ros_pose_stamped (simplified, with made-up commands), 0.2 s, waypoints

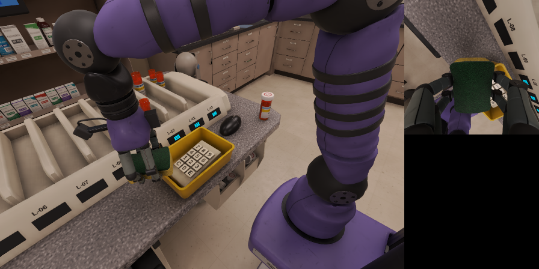R 358 299 1123, -2 -7 -100, 83 -55 2, 43, tips 18 -28 146, 18 31 147, -18 31 147, -18 -30 147. Camera 73 392 1430, 57 -51 -64, -70 -71 -6
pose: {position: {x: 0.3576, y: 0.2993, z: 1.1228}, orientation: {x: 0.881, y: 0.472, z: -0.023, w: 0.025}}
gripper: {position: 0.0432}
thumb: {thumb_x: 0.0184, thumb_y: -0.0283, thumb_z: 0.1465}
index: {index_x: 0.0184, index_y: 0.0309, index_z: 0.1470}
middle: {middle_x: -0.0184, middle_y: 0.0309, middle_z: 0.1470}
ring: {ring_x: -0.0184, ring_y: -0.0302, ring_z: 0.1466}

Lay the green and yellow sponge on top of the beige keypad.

pose: {position: {x: 0.3616, y: 0.2404, z: 1.1196}, orientation: {x: 0.814, y: 0.579, z: -0.037, w: 0.037}}
gripper: {position: 0.0301}
thumb: {thumb_x: 0.0184, thumb_y: -0.0252, thumb_z: 0.1459}
index: {index_x: 0.0184, index_y: 0.0277, index_z: 0.1465}
middle: {middle_x: -0.0184, middle_y: 0.0276, middle_z: 0.1465}
ring: {ring_x: -0.0184, ring_y: -0.0269, ring_z: 0.1461}
